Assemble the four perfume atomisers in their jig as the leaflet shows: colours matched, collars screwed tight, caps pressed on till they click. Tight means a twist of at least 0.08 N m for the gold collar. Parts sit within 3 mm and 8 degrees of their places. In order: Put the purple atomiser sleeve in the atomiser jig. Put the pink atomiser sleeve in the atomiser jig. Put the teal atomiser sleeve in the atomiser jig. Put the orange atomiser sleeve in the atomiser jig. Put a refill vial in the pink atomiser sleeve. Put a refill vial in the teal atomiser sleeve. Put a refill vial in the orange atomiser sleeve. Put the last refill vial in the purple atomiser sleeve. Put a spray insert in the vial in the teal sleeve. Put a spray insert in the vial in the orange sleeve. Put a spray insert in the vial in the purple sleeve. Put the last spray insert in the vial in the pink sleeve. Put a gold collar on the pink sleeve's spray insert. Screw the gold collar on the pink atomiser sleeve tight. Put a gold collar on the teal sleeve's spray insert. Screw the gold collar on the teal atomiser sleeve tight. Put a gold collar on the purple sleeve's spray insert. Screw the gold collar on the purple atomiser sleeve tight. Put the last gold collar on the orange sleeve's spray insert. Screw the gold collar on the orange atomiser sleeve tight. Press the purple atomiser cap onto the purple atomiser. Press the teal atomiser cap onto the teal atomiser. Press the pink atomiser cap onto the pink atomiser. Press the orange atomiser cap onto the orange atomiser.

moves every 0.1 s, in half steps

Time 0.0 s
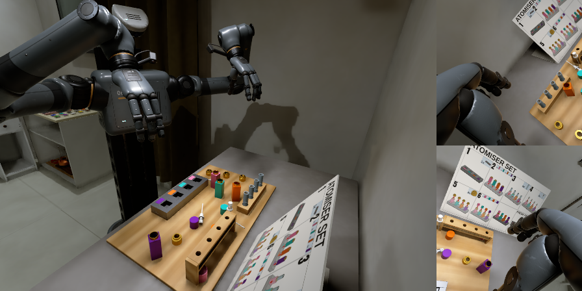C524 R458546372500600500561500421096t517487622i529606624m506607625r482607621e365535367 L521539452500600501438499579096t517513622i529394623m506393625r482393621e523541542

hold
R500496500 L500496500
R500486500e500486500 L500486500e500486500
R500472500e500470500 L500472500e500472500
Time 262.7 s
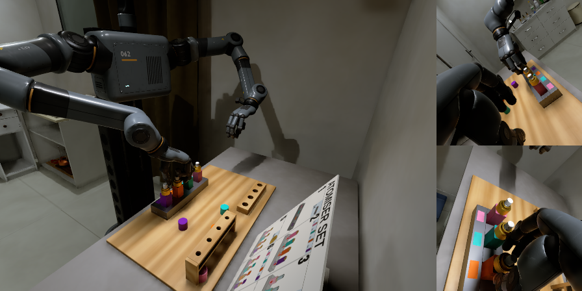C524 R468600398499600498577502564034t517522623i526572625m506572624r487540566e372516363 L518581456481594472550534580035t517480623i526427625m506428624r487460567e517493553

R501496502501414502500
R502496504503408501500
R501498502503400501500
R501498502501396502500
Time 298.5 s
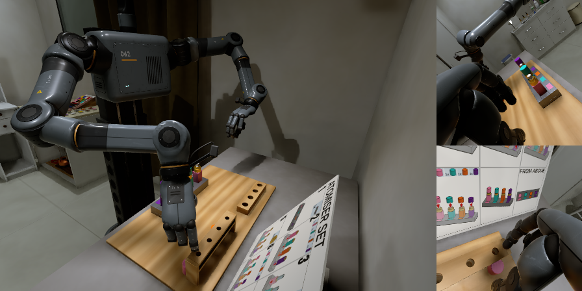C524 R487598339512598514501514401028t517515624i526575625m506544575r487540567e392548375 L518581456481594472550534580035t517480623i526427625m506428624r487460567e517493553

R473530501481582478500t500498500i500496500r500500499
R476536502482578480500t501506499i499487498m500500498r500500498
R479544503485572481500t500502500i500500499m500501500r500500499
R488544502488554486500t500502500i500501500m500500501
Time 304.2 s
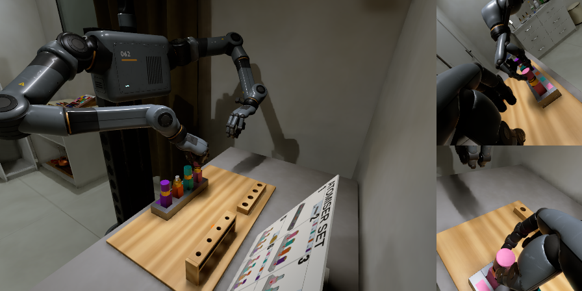C524 R483595420494594534600507498010t518529623i525566625m506545563r486543556e377542371 L518581456481594472550534580035t517480623i526427625m506428624r487460567e517493553

R500520500
R500516500
R498518501t501515496i499486496
R497516499t501518495i498484495
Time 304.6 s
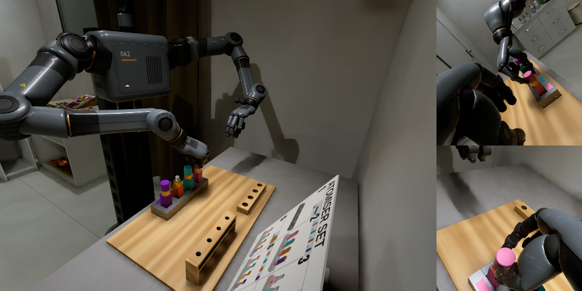C524 R483598420495594534600506498010t518529623i525566624m506545563r486543556e377542371 L518580457481594472550534580035t517480623i526427625m506428624r487460567e517493553

Rt502520493i499481493
R497506499t502523492i498479492
R497498499t503526491i498476491
R500492500t504527490i498475490
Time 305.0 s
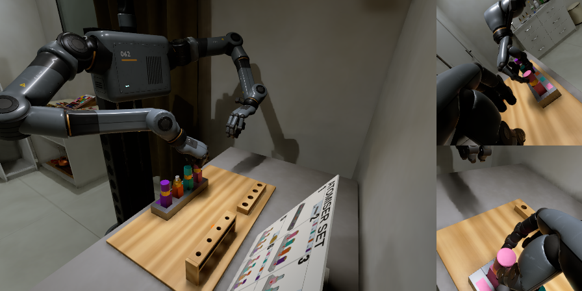C524 R483597420495594534600506498009t516530623i525566624m506545563r486543556e377542371 L518581457481594472550534580035t517480623i526427625m506428624r487460567e517493553

R500488500
R500488500
hold
Rt505523492i498478492
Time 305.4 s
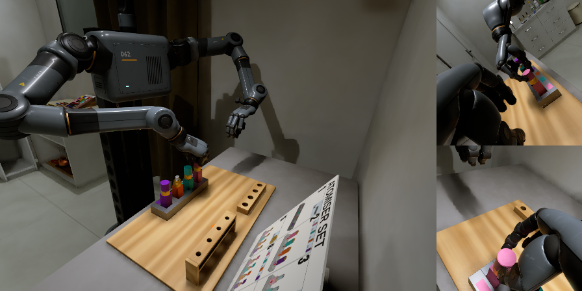C524 R483596420494594534600507498009t515530623i525566624m506545563r486543556e377542371 L518581456481594472550534580035t517480623i526427625m506428624r487460567e517493553

Rt505520493i498480493
R500500500t504513496i499488496r500501499
R500504500t504511497i499489497
R500510500t503508498i499492498
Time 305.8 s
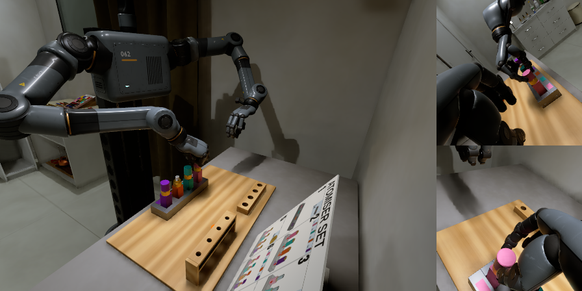C524 R483596420495594534600507498010t516530623i525567625m506545563r486544556e377542371 L518581456481594472550534580035t517480623i526427625m506428624r487460567e517493553

Rt501503499i500497499r500499501
Rt499500500i500500499
Rt499499500i500501500
Rt499499500i500501500
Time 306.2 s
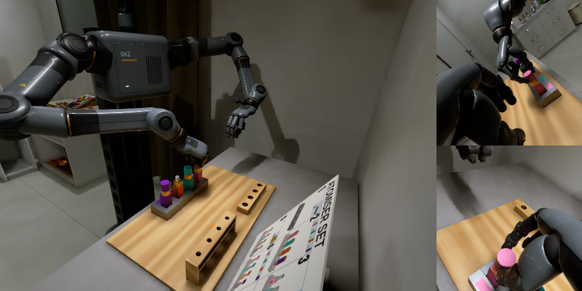C524 R483597420494594534600507498012t516528623i525568625m506545563r486543557e377542371 L518581456481594472550534580035t517480623i526427625m506428624r487460567e517493553

Rt500498500i500502500
Rt500494500i500505500m500499502r500500501
Rt501493500m500499506r500499505
Rt501495500i500502500r500497506
